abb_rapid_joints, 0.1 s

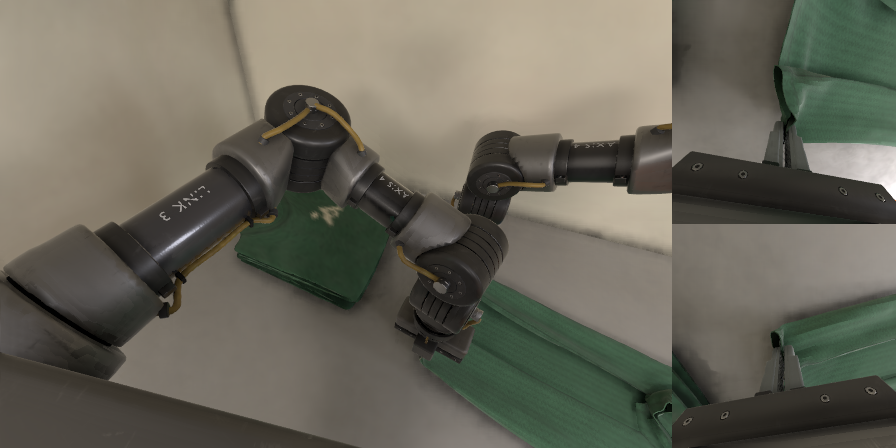R joints 97 16 -120 95 -68 0 8, 535 -183 66, 5 -11 -99, -36 -93 9, 4. L joints 90 -17 -107 103 -68 -6 8, 329 -110 68, 0 -10 -100, -36 -93 9, 5. Torso joints 742. Base. Head 12 50. Camera 126 16 633, 63 13 -77, 21 -98 0
T_ROB_R: MoveAbsJ [96.9,16.5,-119.5,94.9,-67.9,0.3,8.5], vmax, fine, tool0;
T_ROB_R: g_MoveTo 4.1;
T_ROB_L: MoveAbsJ [90.5,-17.2,-106.9,103.2,-68.5,-6.3,8.3], vmax, fine, tool0;
T_ROB_L: g_MoveTo 4.8;
Set_torso [741.8];
Set_base [0.0,0.0,0.0];
Set_head [12.0,50.0];

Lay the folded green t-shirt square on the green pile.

T_ROB_R: MoveAbsJ [97.1,16.3,-119.4,94.4,-67.9,0.5,8.1], vmax, fine, tool0;
T_ROB_R: g_MoveTo 0.0;
T_ROB_L: MoveAbsJ [90.9,-16.7,-106.8,103.4,-68.6,-6.1,8.0], vmax, fine, tool0;
T_ROB_L: g_MoveTo 4.4;
Set_base [-0.1,0.0,0.0];
